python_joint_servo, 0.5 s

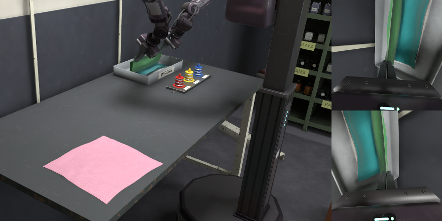R joints 76 40 -114 97 -30 -43 42, 562 -153 95, 61 0 -80, 80 -1 60, 3. L joints 79 21 -116 89 -42 -43 59, 566 59 96, 60 0 -80, -80 1 -60, 2. Torso joints 843. Base. Camera -433 1542 671, 44 -79 -43, -86 -51 8
right.servo_j([1.326, 0.695, -1.988, 1.696, -0.525, -0.753, 0.726])
right.gripper.move(0.003)
left.servo_j([1.379, 0.362, -2.028, 1.550, -0.724, -0.758, 1.023])
left.gripper.move(0.002)
torso.move(0.843)
base.move(0.000, 0.000, 0.000)

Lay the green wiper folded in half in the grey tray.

right.servo_j([1.295, 0.701, -2.132, 1.763, -0.272, -0.882, 0.645])
right.gripper.move(0.005)
left.servo_j([1.330, 0.363, -2.123, 1.628, -0.586, -0.927, 1.019])
left.gripper.move(0.001)
torso.move(0.844)
